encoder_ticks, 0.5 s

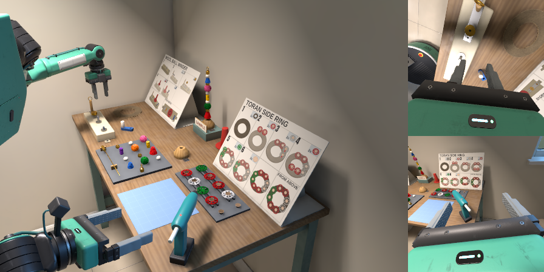R joints -10 24 -6 130 -118 43 -41, 493 -143 266, 68 71 -19, 73 -67 13, 110. L joints -52 42 73 80 61 -95 -98, 49 847 162, 0 1 -100, 68 73 1, 44. Torso joints 750. Base. Camera 693 -655 742, -8 88 -46, 100 9 0
1940,2324,1978,3526,706,2533,1581,110,1460,2525,2879,2962,2739,973,936,44,750,0,0,2048

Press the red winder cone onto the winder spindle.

1940,2324,1978,3526,706,2533,1581,110,1451,2557,2842,3000,2768,977,530,44,750,0,0,2048
